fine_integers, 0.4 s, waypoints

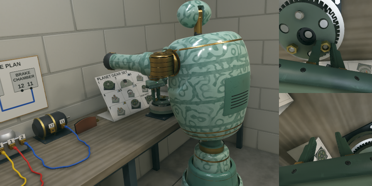R 513 -165 146, 0 -1 -100, -100 7 0, 46. L 392 43 111, 1 0 -100, 9 100 0, 22. Base. Camera -717 870 557, 81 -52 -28, -56 -83 -9
51344,-16458,14591,21363,-22927,17,4552,39166,4257,11137,1470,31306,7,2156,0,0,0

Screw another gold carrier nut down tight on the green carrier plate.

51324,-16419,14616,21362,-22926,26,4552,39240,4283,11176,14177,27973,-41,0,8,1,-1
